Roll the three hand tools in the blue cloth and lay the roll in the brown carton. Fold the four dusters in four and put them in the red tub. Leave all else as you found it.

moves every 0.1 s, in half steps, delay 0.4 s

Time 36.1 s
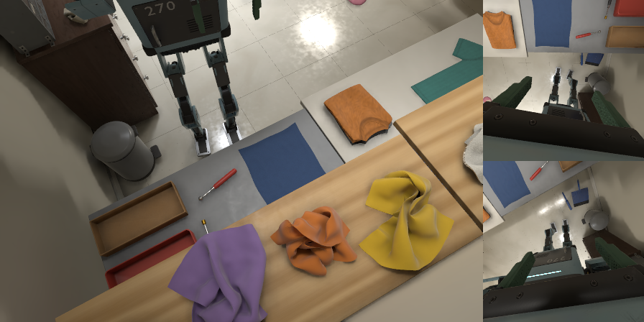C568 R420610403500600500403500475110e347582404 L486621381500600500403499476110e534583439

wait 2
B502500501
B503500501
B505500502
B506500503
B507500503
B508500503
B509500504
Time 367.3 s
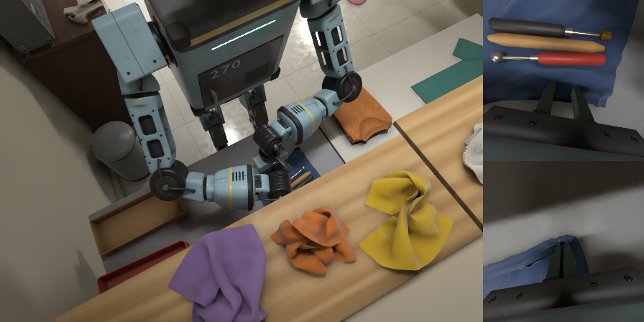C568 R523756296515594469411500455002e437696318 L514760339511597478411500455030e570707397

R502500491
R503500490498500499500
R503500490
R503500490498500499500 L502506501
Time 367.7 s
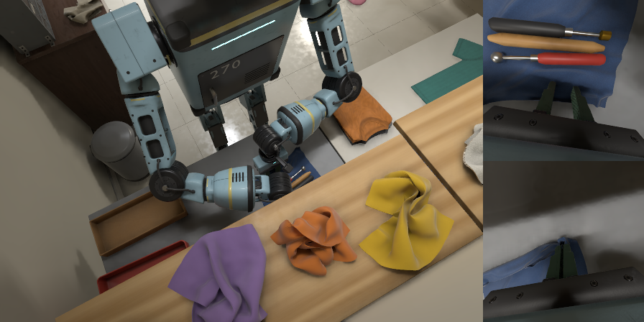C568 R523755294515594469411500455002e437695317 L514760339511597478411500455030e570707397

R502500488
R503500487498500499500
R503500487 L502508501
R503500490
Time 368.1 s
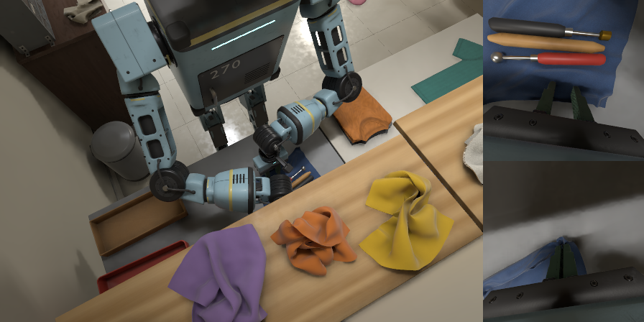C568 R523755292516594469411500455002e438695317 L514760339511597478411500455030e570707397

R503500490
R502500488498500499500
R503500487
R503502487
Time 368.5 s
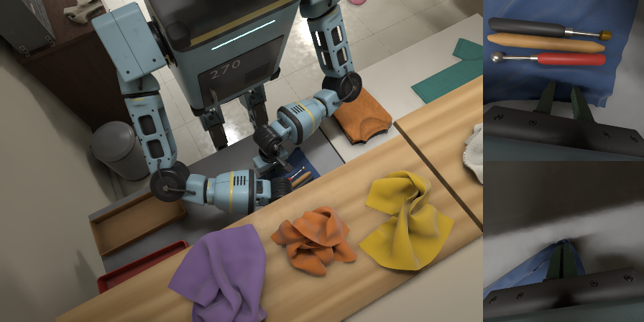C568 R524754290516593468411500455002e438694316 L514760339511597478411500455030e570707397

R505500488497500500500
R502500488 L502506501
R503500490498500499500
R505500488
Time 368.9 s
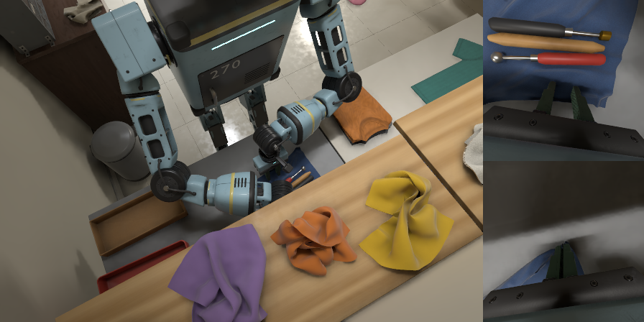C568 R524755288517593467411500455002e439694316 L514760339511597478411500455030e570707397

R505502488 L502508501
R503502490498500499500
R503502490
R502504488
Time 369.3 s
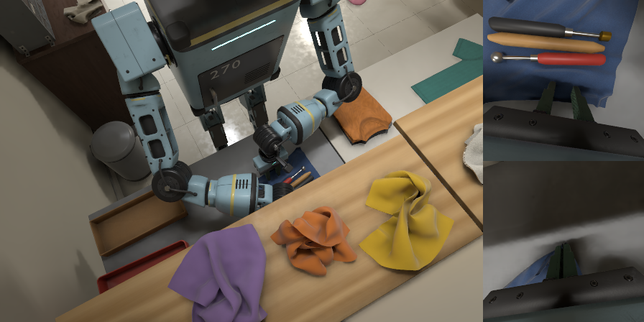C568 R525755285517592466411500455002e440693316 L514760339511597478411500455030e570707397

R505502488
R505502488497500500500
R505502488
R503504490498500499500
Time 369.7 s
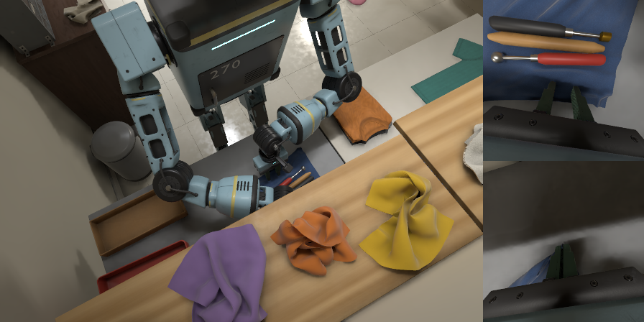C568 R526755282518592465411500455002e441693316 L514760339511597478411500455030e570707397

R503504490
R502504488498500499500
R505504488
R505504488
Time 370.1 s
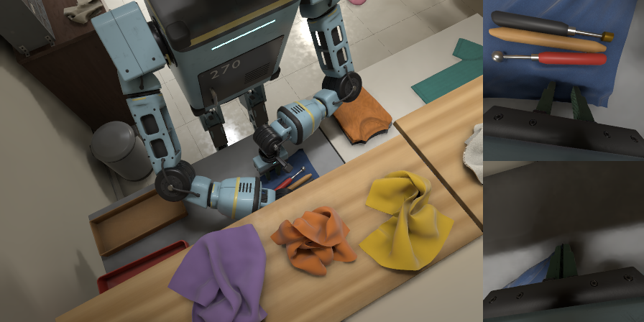C568 R527755280518592464411500455002e442693316 L514760339511597478411500455030e570707397

R505504488 L502506501
R505504488498500499500
R503502490 L502508501
R503504490497500500500
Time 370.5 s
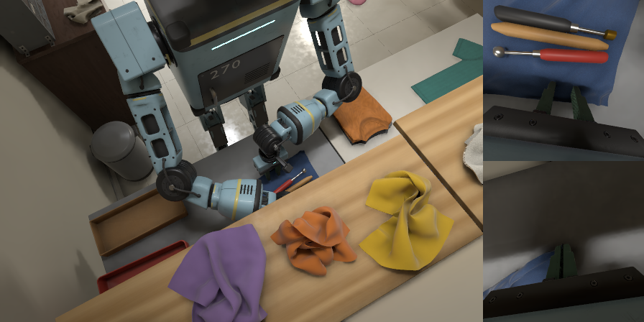C568 R528756278519591464411500455002e443693316 L514760339511597478411500455030e570707397

R503504490
R504504493
hold
R500500500
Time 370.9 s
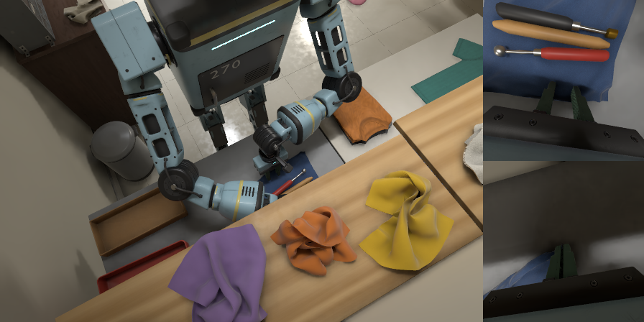C568 R529757276519591463411500455002e445692316 L514760339511597478411500455030e570707397

hold
hold
hold
hold
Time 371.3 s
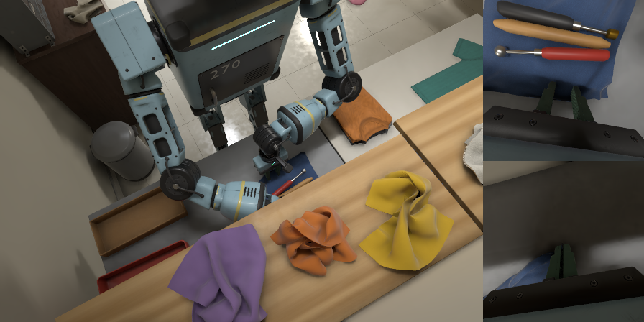C568 R529758275519591463411500455002e446692317 L514760339511597478411500455030e570707397

hold
R497502497
R493502496
R490502497
R488504495
R490504494
R491504495
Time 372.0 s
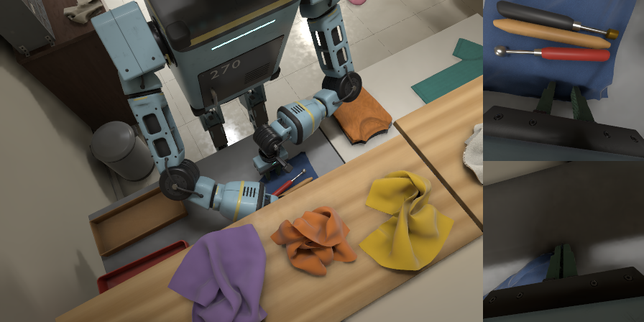C568 R529757275519591463411500455002e446692317 L514760339511597478411500455030e570707397

R490504497498500499500
R490504497
hold
hold
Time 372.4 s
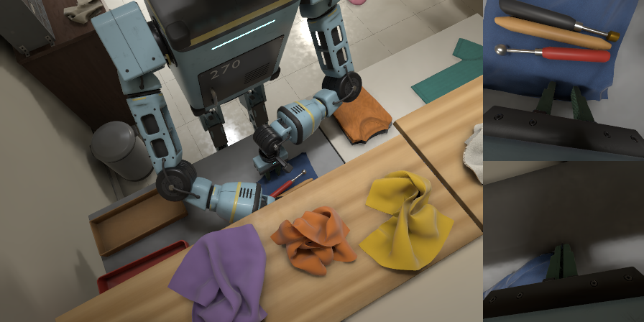C568 R526758274519591462411500455002e443692316 L514760339511597478411500455030e570707397

hold
hold
L500474500501500498510
L503450500
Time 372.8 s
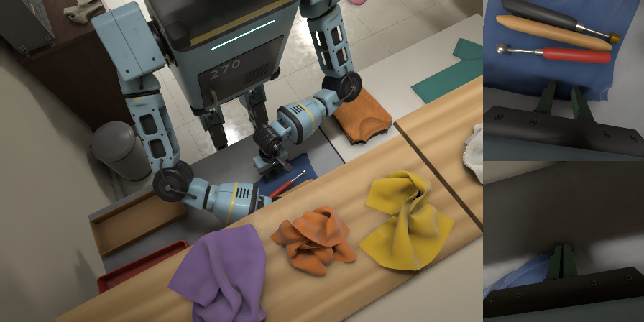C568 R525758274520590462411500455002e441693316 L514760339511597478411500455030e570707397

L509450495498502499500
L519466495498502499500
L537474490497500497500
L555478481
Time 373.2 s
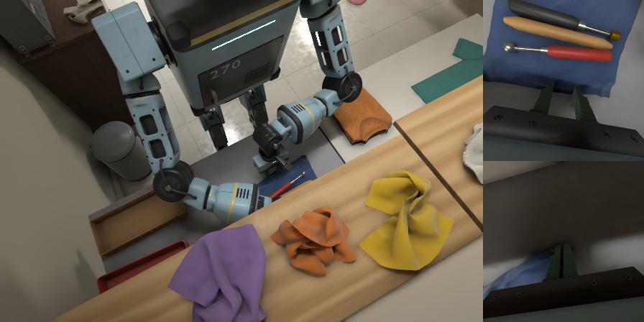C568 R525758274520590462411500455002e441693316 L514756339511597479411500455040e570706397

L569484477496500499500e548474509
L573488475496500499500
L568492471497500497500
L563498472497500497500
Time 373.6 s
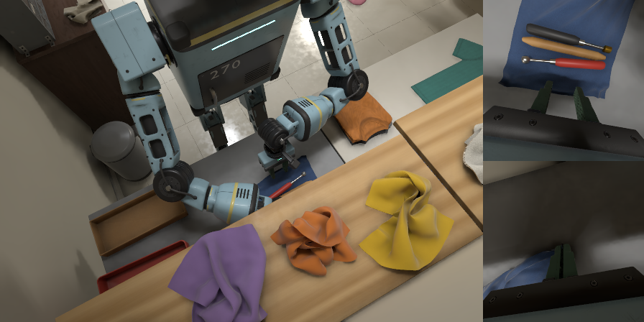C568 R525758274520590462411500455002e441693316 L520748337512596477411501455040e574704396

L557500469496500499500
L555504468496500499500
L552508466497500497500
L552510463497500497500
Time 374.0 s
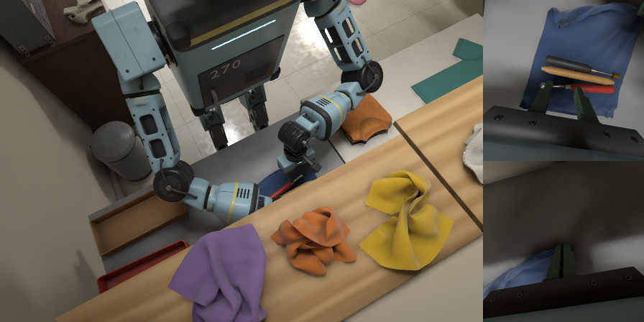C568 R525758274519590462411500455002e441693316 L533746332513596474411501455040e583698398

L551514462496500499500e512486495
L548518462496500499500
L529512478
L509502492
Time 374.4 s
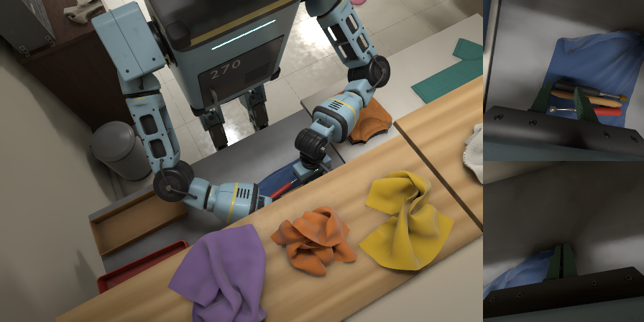C568 R525758274520590462411500455002e441693316 L547747324515595471411501455040e588696399

hold
hold
L499504492500500500496
L497506482
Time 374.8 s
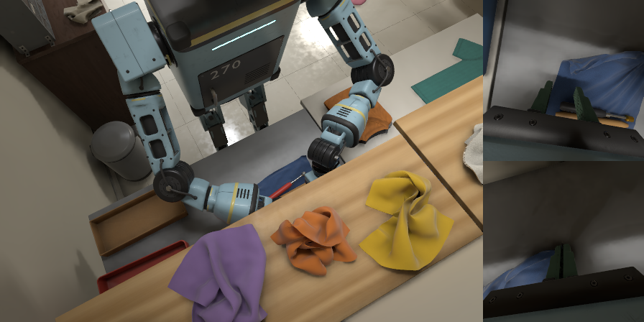C568 R525758274519590462411500455002e441693316 L555749318515594469411500455040e590693399

L494506479500500500496
L495508481500500500496
L497510482500500500495
L499510483
L499512486
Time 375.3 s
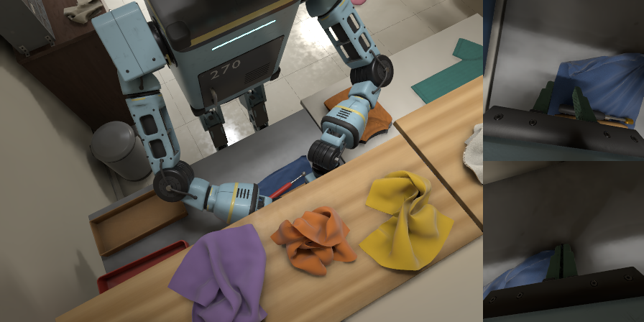C568 R525758274519590462411500455002e441693316 L555750316515594469411500455036e589693397

L500512487
L502514488
L503514490
L502516491
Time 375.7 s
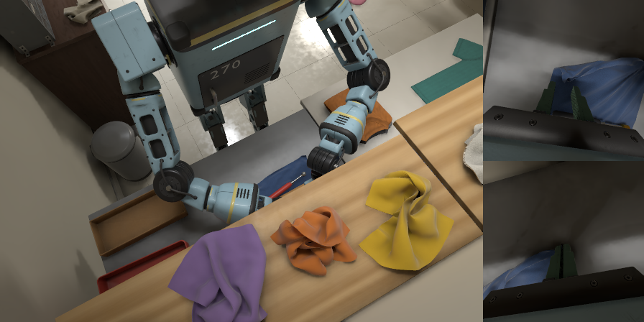C568 R525758274519590462411500455002e441693316 L554751312515594469411500455030e586694394

L502518491
L501520493
L501518493
L501512496
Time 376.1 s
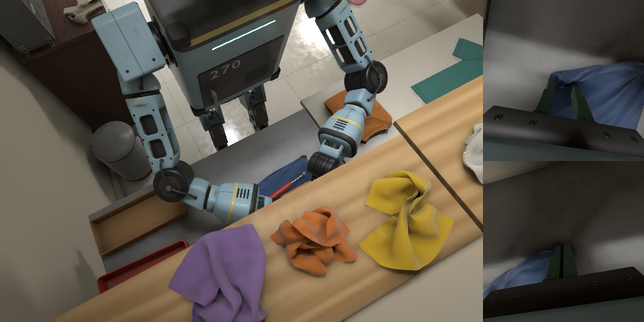C568 R525758274520590462411500455002e441693316 L555755309515594470411500455030e584694393

hold
hold
L502502501501500498496
hold
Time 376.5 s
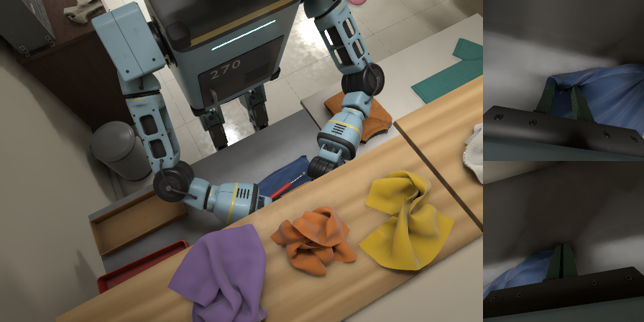C568 R525758274519590462411500455002e441693316 L555759307515594470411500455030e582695392

L503500500500500500496
L503500500500500500496
L500500500500500500496
L498500499500500500496
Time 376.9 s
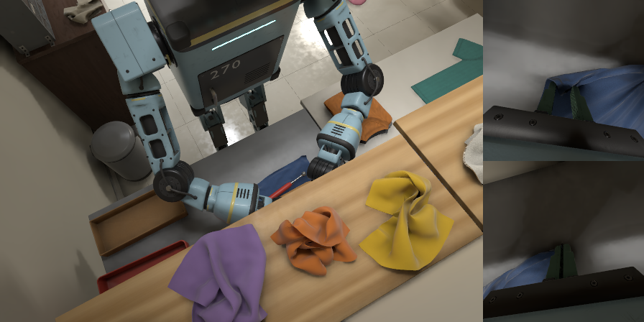C568 R525758274520590462411500455002e441693316 L555759307516594470411500455026e582695392

L500500500500500500496
L500500500500500500496
L500500500500500500496
L500500500500500500496
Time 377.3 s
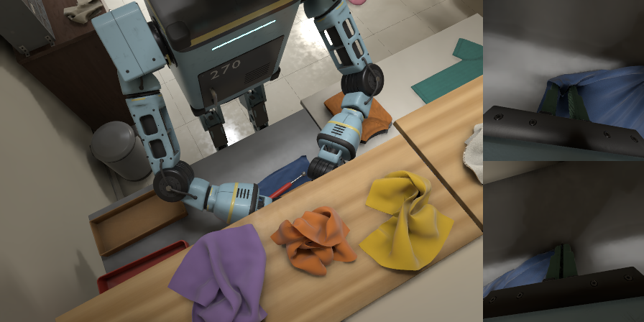C568 R525758274520590462411500455002e441693316 L555759307516594470411500455018e582695392

L500500500500500500497
hold
L500500500500500500497
hold
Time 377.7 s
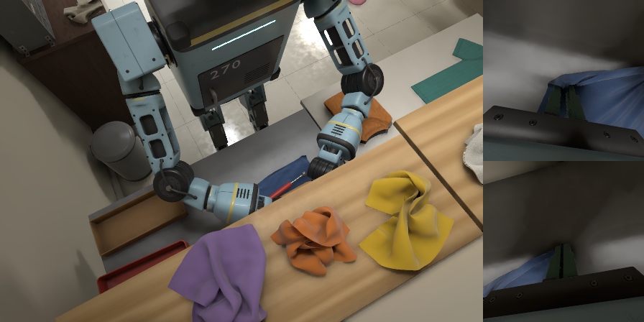C568 R525758274520590462411500455002e441693316 L555759307516594470411500455010e582695392

hold
hold
hold
hold
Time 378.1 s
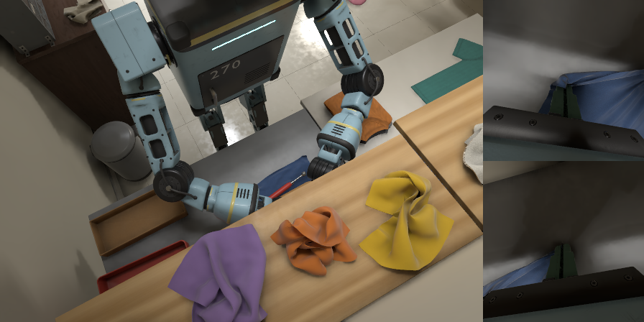C568 R525758274520590462411500455002e441693316 L555759307515594470411500455003e582695392

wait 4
L501496498
L503490497
L503486497
L504488498
L505490497
L504494495
L504496495
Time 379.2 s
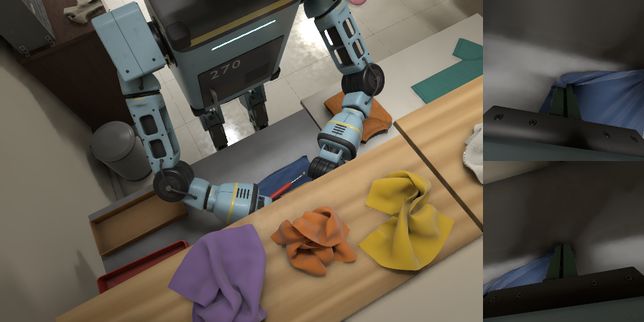C568 R525758274520590462411500455002e441693316 L555758307516594469411500455003e582695392

L505496494498500499500
L508496494
L509498495
L511498493
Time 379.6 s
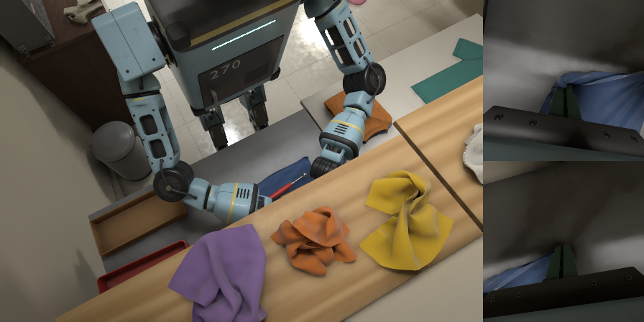C568 R525758274520590462411500455002e441693316 L557756306516594470411500455003e583694391

L511498493
L512498495498500499500
L514500493
L515500492e505490497
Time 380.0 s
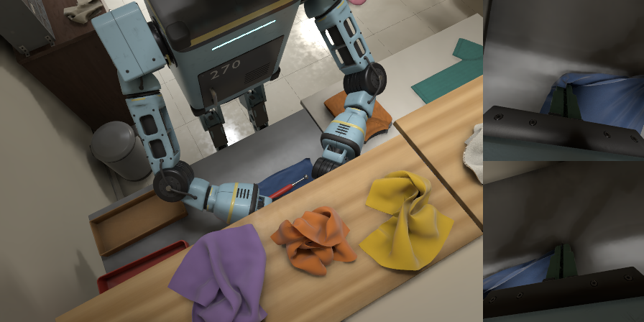C568 R525758274520590462411500455002e441693316 L558755305516594469411500455003e583694391

L514500493
L511500496
hold
hold
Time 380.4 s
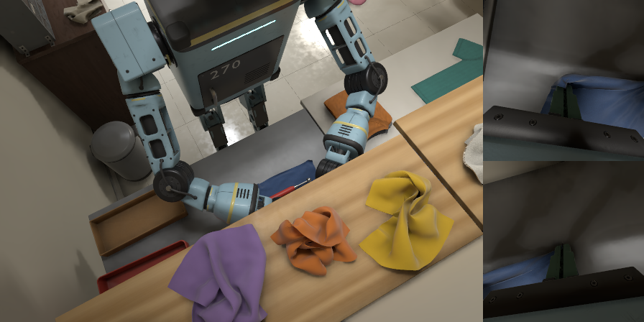C568 R525758274520590462411500455002e441693316 L561755303516593468411500455003e584693391

hold
hold
L500504500
L498508499
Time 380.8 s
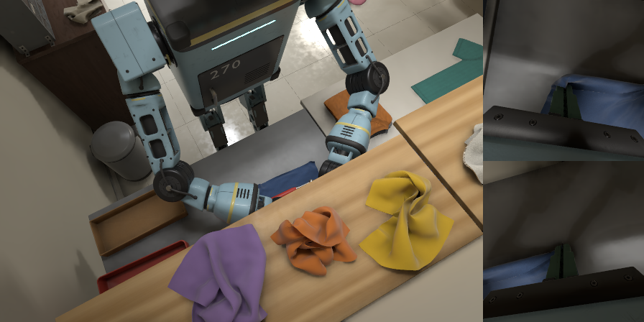C568 R525758274520590462411501455002e441693316 L562755302516593468410500455003e584692390

L497510500
L498508499
L498506499
hold
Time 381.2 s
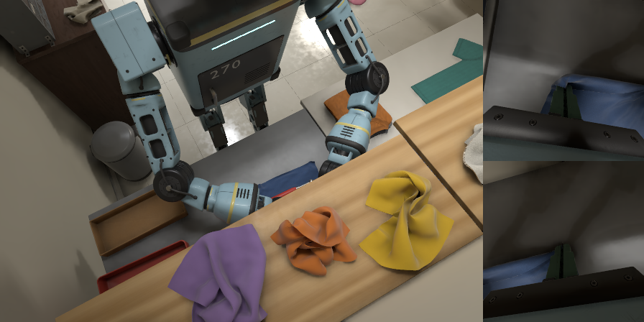C568 R525758274520590462411500455002e441693316 L562755302516593468410500455003e584692390

hold
hold
L500500500500500500523
hold
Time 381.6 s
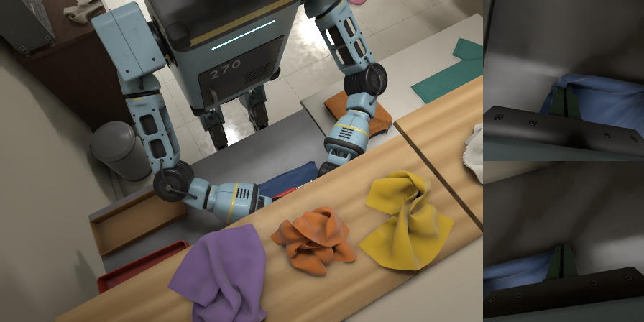C568 R525758274520590462411500455002e441693316 L562757302516593468411500455003e583692389

hold
L502500501
hold
hold
hold
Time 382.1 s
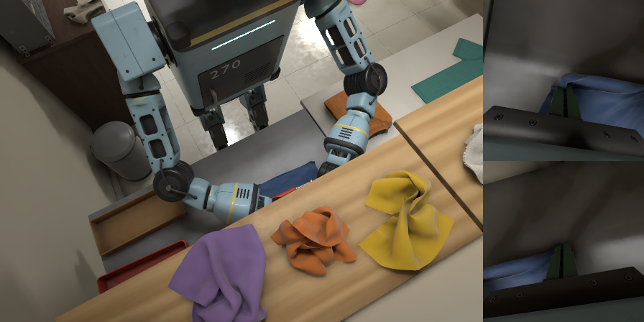C568 R525758274520590462411500455002e441693316 L562757302516593468410500455003e583692389

hold
hold
hold
hold
